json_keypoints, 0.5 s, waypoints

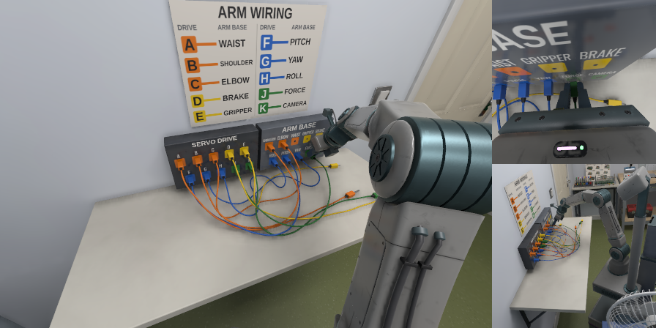R 656 -27 67, 53 26 -81, 44 -90 -1, 13. Base. Head 6 36. Camera 10 159 464, 81 9 -58, 11 -99 0
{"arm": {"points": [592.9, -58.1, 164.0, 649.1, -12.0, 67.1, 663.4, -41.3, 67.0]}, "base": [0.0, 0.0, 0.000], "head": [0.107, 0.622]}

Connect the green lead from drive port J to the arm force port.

{"arm": {"points": [608.6, -51.2, 164.0, 665.6, -7.1, 67.2, 677.4, -30.8, 66.9]}, "base": [-0.3, 0.0, -0.001]}
